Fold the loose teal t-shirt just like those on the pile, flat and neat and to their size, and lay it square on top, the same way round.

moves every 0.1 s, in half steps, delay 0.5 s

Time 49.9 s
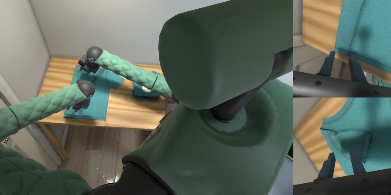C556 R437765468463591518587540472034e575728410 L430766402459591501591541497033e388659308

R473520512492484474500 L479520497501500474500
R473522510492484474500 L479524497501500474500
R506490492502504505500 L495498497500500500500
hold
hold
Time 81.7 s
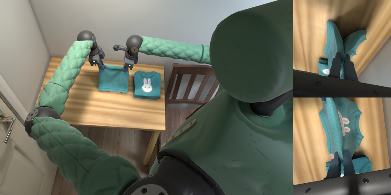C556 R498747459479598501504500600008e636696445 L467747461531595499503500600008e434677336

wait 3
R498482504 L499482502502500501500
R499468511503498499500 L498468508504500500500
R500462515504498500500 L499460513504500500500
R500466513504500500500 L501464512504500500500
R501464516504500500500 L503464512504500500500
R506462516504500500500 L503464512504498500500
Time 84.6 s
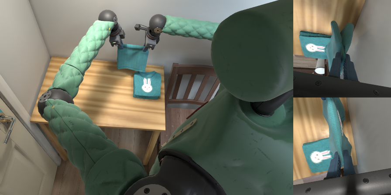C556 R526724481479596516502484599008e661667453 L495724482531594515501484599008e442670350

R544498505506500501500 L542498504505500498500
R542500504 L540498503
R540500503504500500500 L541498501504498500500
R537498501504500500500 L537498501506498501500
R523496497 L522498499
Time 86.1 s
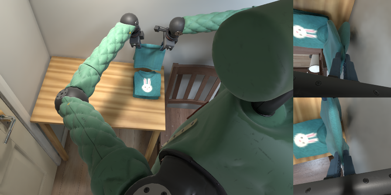C556 R550725486479595523501476597008e679632455 L519725487531592523500476597008e454674355

R501504503504500500500 L500504500503500499500
R502512505509500500500 L500512504507500499500
R502516505509500500500 L502516505509500500500
R503516503509500500500 L502514505509500500500
R501516503511500501500 L501516503509500500500
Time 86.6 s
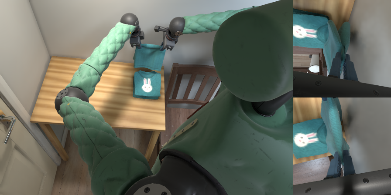C556 R550725486479595523501476597008e679632455 L519725486531592523500476597008e454674355

R502516501511500501500 L500516500511500501500
R501516498509500500500 L500516496511500501500
R501516494509500500500 L499516493509500500500
R500516491509500500500 L500516491509500500500
R501516487509500500500 L501514489509500500500
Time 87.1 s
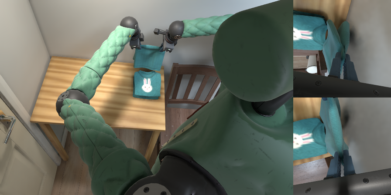C556 R550730488479593530501470595008e679636453 L519729489531591529500470595008e455677354

R501516483511500501500 L501514483509500500500
R502514481511500501500 L500514480509500500500
R501512478509500500500 L499514478509500500500
R500510476509500500500 L500512476509500500500
R499510473509500500500 L499510473509500500500
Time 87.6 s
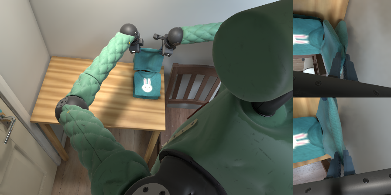C556 R550735487479591537501462593008e679643451 L519734488531588536500462592008e454681350

R500510471509500500500 L500510471509500500500
R501510470509500500500 L501510470509500500500
R501510470509500500500 L501512470509500500500
R501512470509500500500 L503512470509500500500
R501514470509500500500 L498512471509500500500
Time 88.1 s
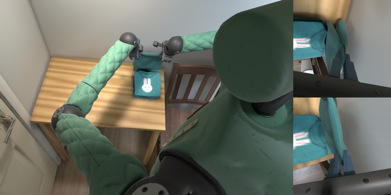C556 R550739482479587544501455589008e680649448 L519739483531585543500455589008e451686344

R501514470511500501500 L499514469509500500500
R501514470511500501500 L501514470509500500500
R501514470509500500500 L501516470509500500500
R499514473509500500500 L502514472509500500500
R499508482 L500510480
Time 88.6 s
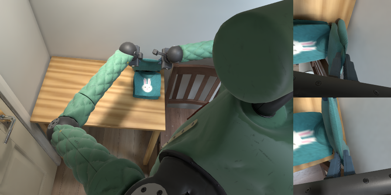C556 R550743475479584551501448586008e681657445 L519743476531581549500448585008e447692335

hold
L501496498
hold
hold
R500496496
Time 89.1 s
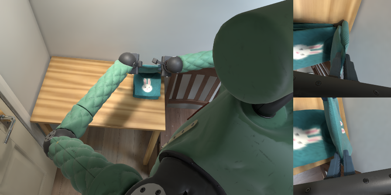C556 R550747468479580557501442581008e681665439 L519747469531577555500442582008e445698325

hold
R501498494 L499500493502500501500
R501510483504500500500 L499510482506500501500
R501520470511500501500 L501520470511500501500
R500526462513500500500 L500526462512500499500
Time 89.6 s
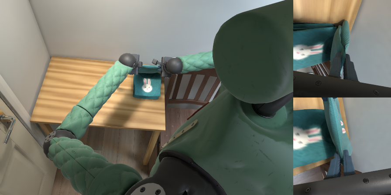C556 R550748468479579557501441581008e681666439 L519747469531577555500442581008e445699325

R499524464512500499500 L501524465512500499500
R500526467512500499500 L500526467511500501500e502520468
R499526469513500501500 L501526470511500501500e501518470
R501524470511500501500 L501524470512500499500
R501524470512500499500 L499526469512500499500
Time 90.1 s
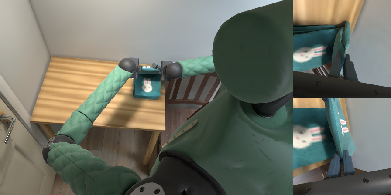C556 R550751464479576561501438578008e681670436 L519751465531574559500438578008e444702320

R501522470512500499500 L500522471513500500500
R500522471511500501500 L500520471513500501500
R499520473513500501500 L500520471511500501500
R501518474513500500500 L500518476512500499500
R500516476512500499500 L500518476512500499500e505514474
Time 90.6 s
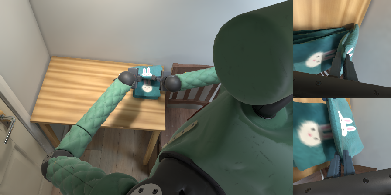C556 R550758456479570568500430572008e681681428 L519758457531568566500430572008e444708309

R499512478511500501500 L500512476511500501500
R500512476511500501500 L502512477511500501500
R502510477512500499500 L502510477512500499500
R501508478512500499500 L499508478513500500500
R500508480511500501500 L500506480511500501500e520522470
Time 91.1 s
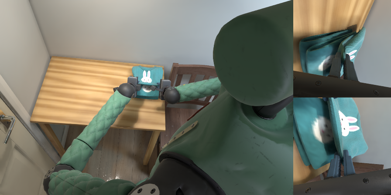C556 R550765449480562575500423564008e680690420 L519764450531561573500423564007e447715298

R500504487 L501502487506500501500
hold
hold
hold
hold
